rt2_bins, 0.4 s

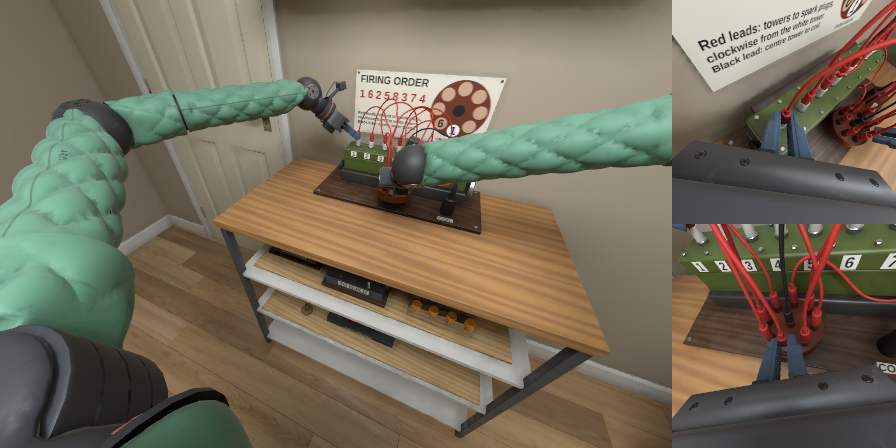R 782 139 935, 70 26 -66, 35 -94 0, 10. L 931 321 1012, 49 -58 -65, -76 -65 1, 11. Base. Camera 141 39 1304, 70 32 -64, 41 -91 0

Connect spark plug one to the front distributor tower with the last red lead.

0 126 127 128 128 128 128 195 126 130 128 128 128 127 196 128 128 128
